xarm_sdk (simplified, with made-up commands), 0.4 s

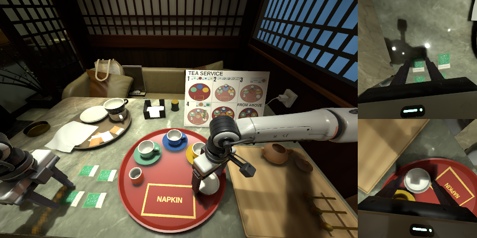R 364 -110 29, 0 0 -100, -53 85 0, 103. L 324 392 34, 0 0 -100, 100 -7 1, 55. Base. Camera 155 -2 512, 75 -1 -66, -2 -100 0
right.set_servo_cartesian([363.6, -110.5, 29.4, 179.8, 0.1, -147.8])
right.set_gripper_position(686)
left.set_servo_cartesian([324.2, 391.8, 33.5, 179.7, 0.1, 86.0])
left.set_gripper_position(364)
base.move(0.0, 0.0, 0.0)

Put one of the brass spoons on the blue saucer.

right.set_servo_cartesian([354.4, -172.0, 82.9, 180.2, -0.1, -140.4])
right.set_gripper_position(323)
left.set_servo_cartesian([323.9, 391.6, 33.9, 179.7, 0.1, 86.0])
base.move(0.0, 0.1, 0.0)
